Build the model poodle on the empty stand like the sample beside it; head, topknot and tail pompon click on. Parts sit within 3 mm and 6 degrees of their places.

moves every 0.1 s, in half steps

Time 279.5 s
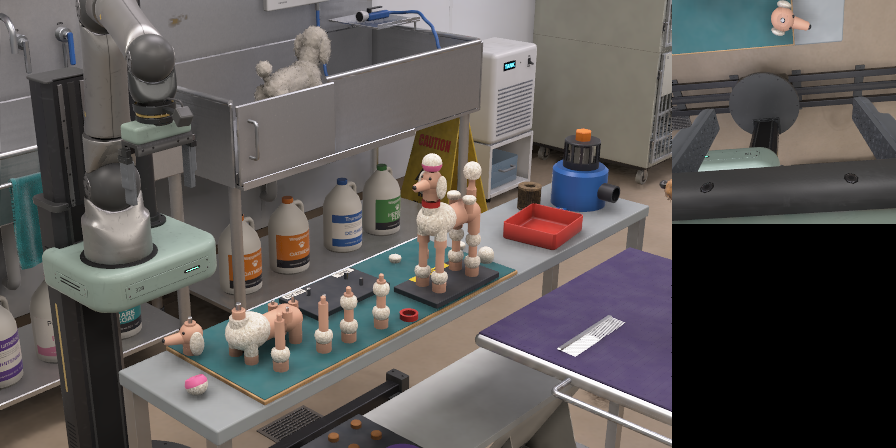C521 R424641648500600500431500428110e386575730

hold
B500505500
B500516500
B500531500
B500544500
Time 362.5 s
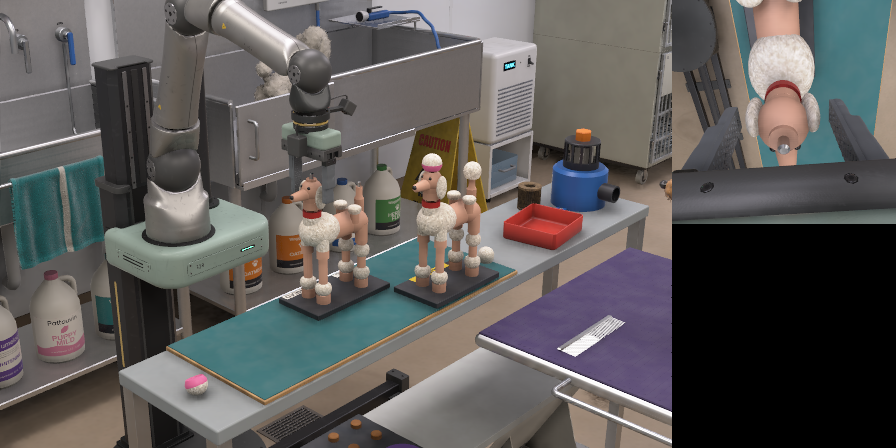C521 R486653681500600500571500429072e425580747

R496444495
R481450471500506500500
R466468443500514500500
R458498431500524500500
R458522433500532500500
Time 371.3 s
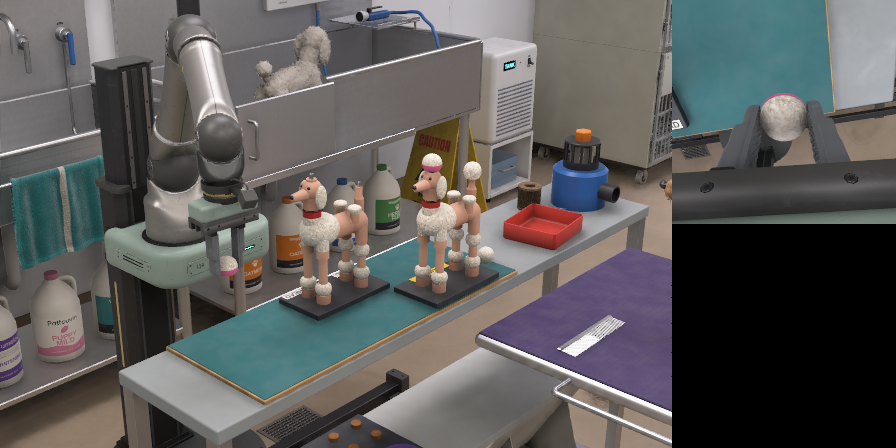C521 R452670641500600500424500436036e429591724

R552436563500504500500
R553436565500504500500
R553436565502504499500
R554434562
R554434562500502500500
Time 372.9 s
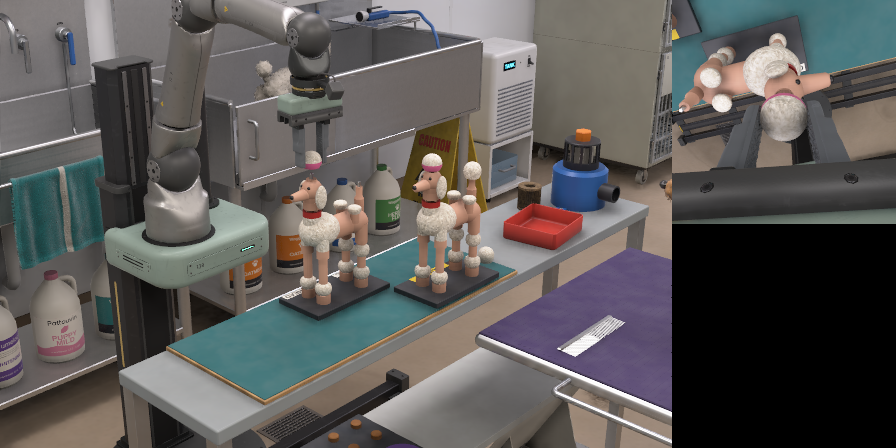C521 R486639681500600500420500441036e428579751

R499506498
R499512498500502500500
R500516500
R500514500
R500512500
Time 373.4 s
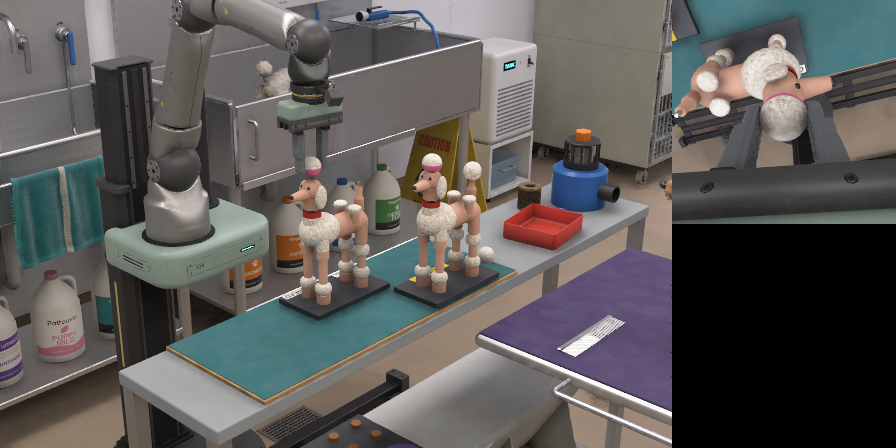C521 R486642681500600500419500441036e429579751

R500512500
R500510500
R500508500
R500512500
R502516499
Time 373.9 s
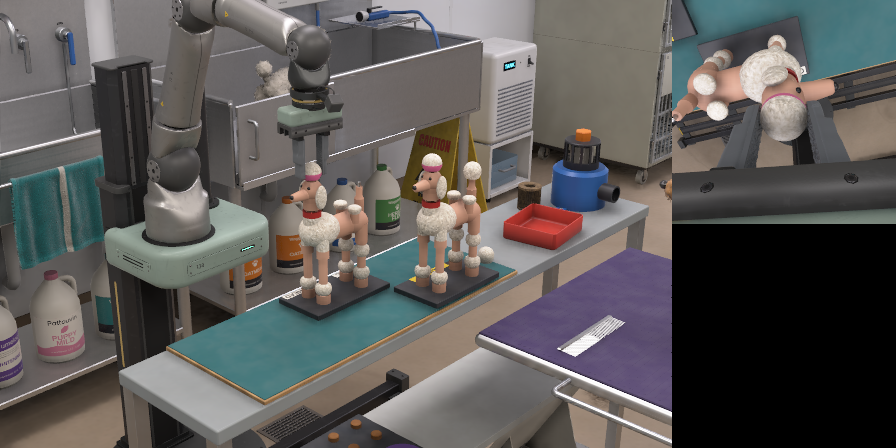C521 R486644681500600500419500441036e429579750

R502522499
R502528499
R502534499
R502538496
R502540496
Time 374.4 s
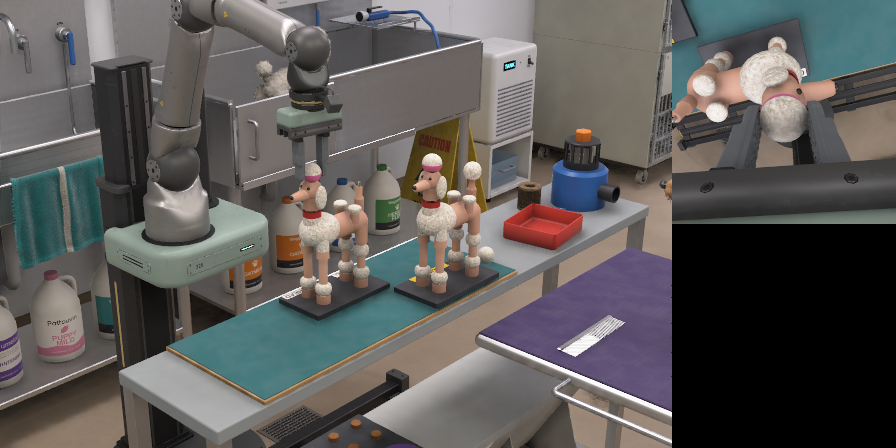C521 R486645681501600499419500441037e429579751

hold
R502530499501500502500
hold
R502528499
R502520499
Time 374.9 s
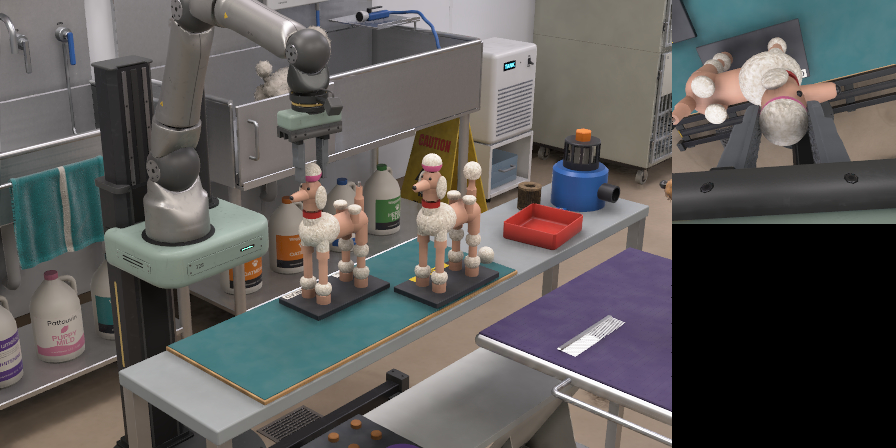C521 R486646681500600499419500441036e429579751

R500510500
R500502500
R500496500
hold
R500496500
hold
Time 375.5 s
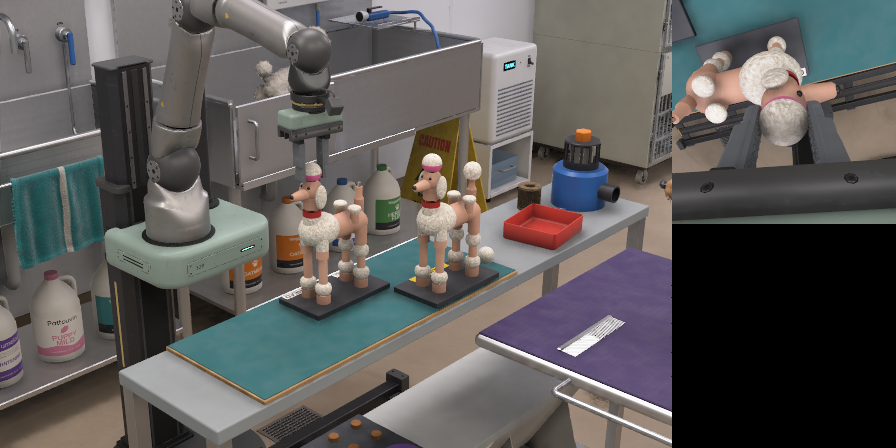C521 R486646681500600500419500441036e429579751

hold
R498498501
R500500503
R500502503
R500502500502500499516
R500502500
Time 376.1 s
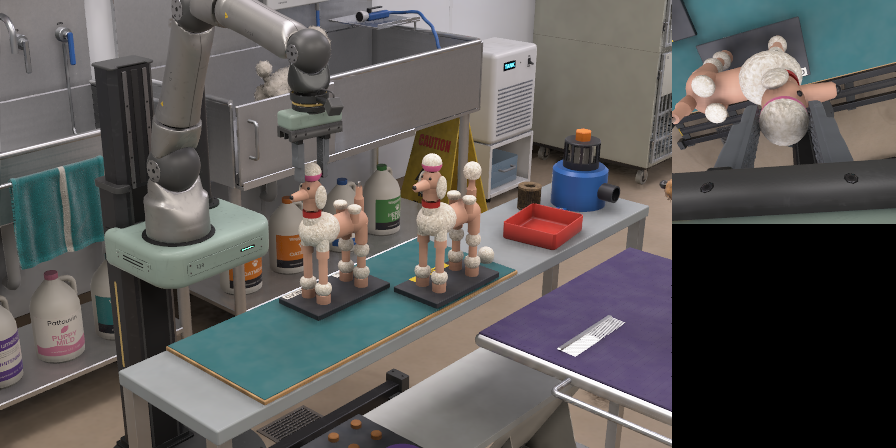C521 R486646681500600500419500441051e428579751

hold
hold
hold
hold
R500486500
R501468502
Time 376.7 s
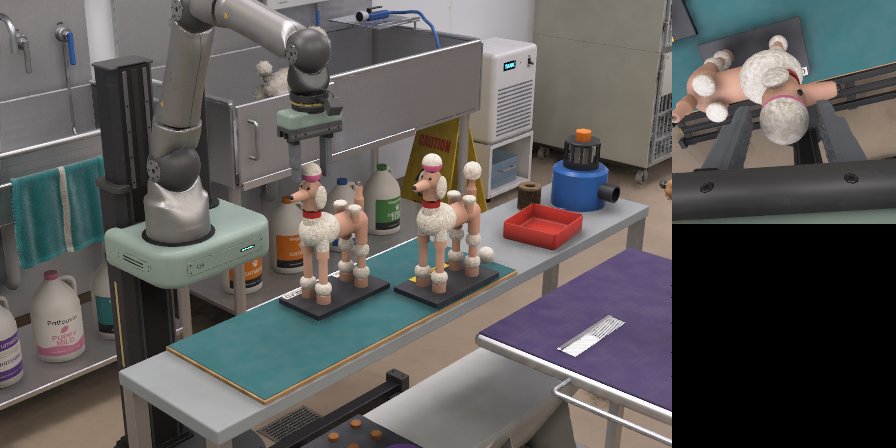C521 R486645681500600500419501441052e428579751

R508448506
R520440518500502500500
R545458538500506500500
R570484556500512500500
R580508566501518502500
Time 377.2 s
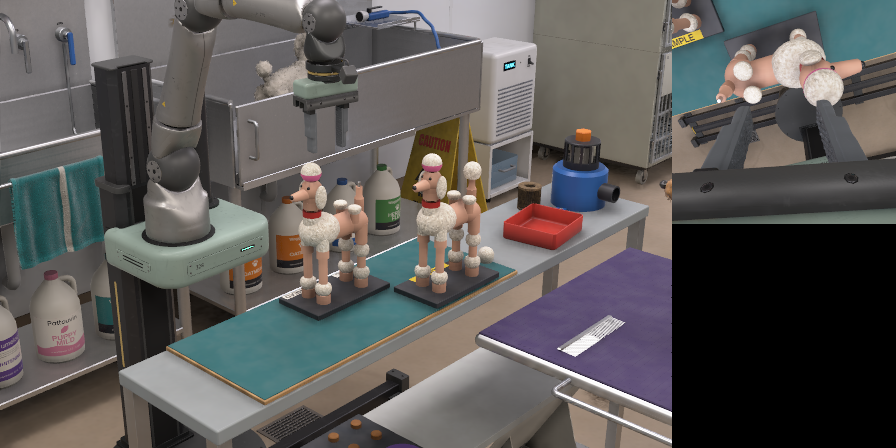C521 R496633689501600500416501445052e431579752

R579526564500520500500
R579532564500522500500
R578534566500522500500
R579536564500522500500
R576536564500522500500
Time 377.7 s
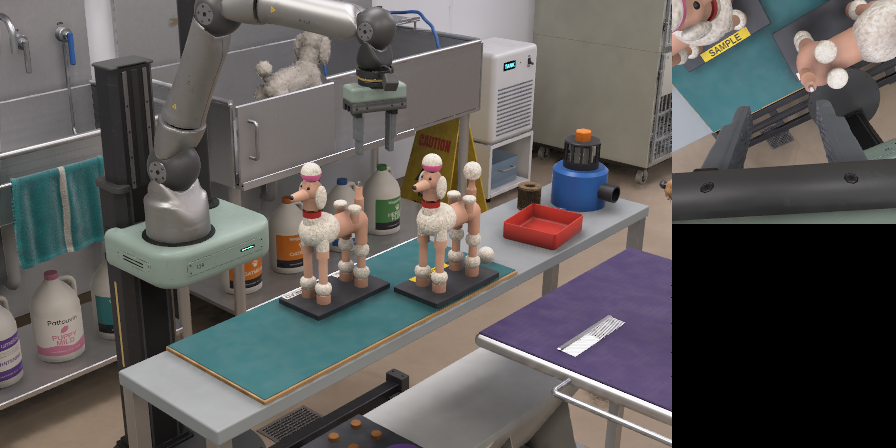C521 R518642707500600500407500464052e440582754

R581536563500522500500
R581536560502522499503
R584536555500522497500
R586536551499522498500
R589536546500522500500
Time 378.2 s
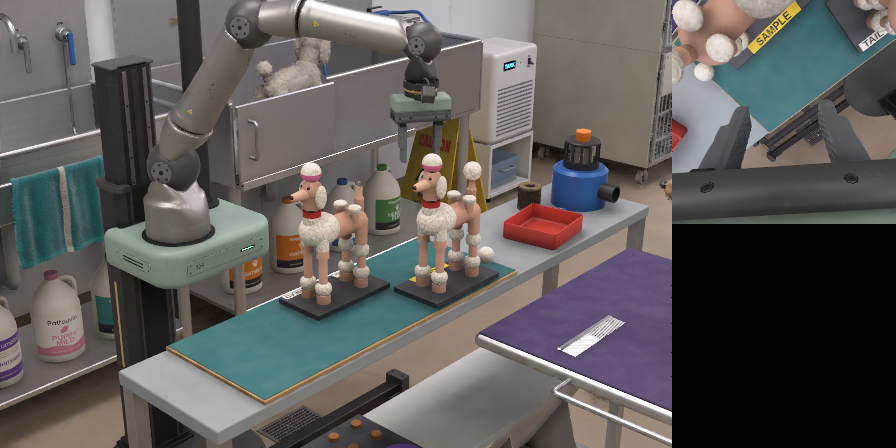C521 R541652724500600500401500485055e456590755

R591536539500522500500
R595536530500522500500
R596540522502522499503
R587558514500522497500
R573572510499522498500
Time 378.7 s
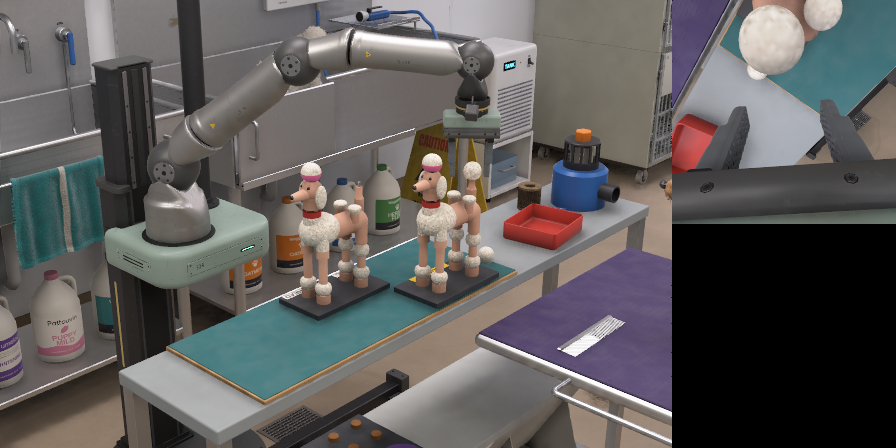C521 R567664731500600500400500507058e479610755

R555586507500520500500
R535598502500520500500
R517600502499516498500
R507594502500510497500
R502574499502506499500
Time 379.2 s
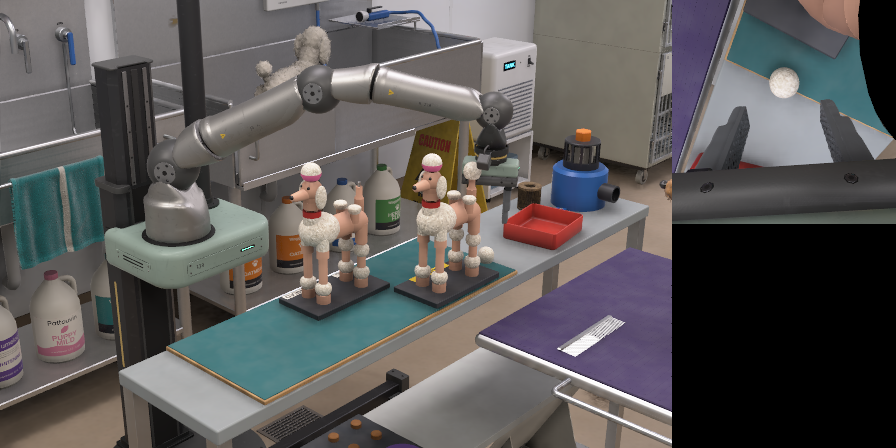C521 R575690733500600500403500523058e488623755

R499548498500502500500
R500522500
hold
hold
hold
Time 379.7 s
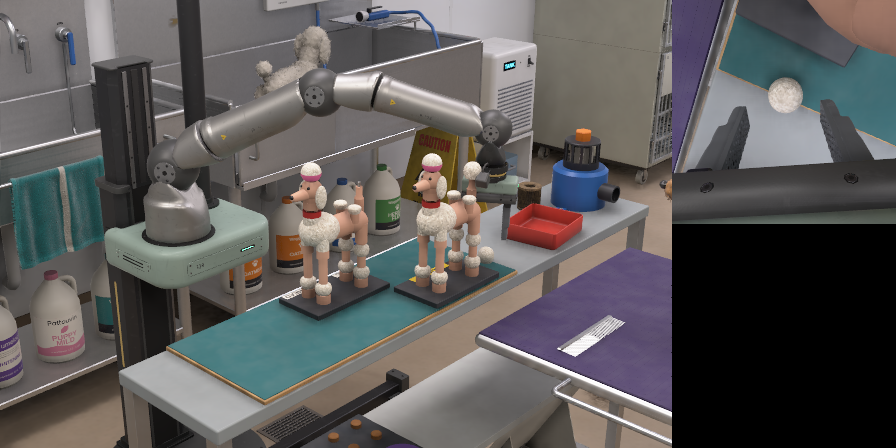C521 R576696732500600500403500524058e489624755

R498514501
R497532503
R498546504
R501552502
R500544500
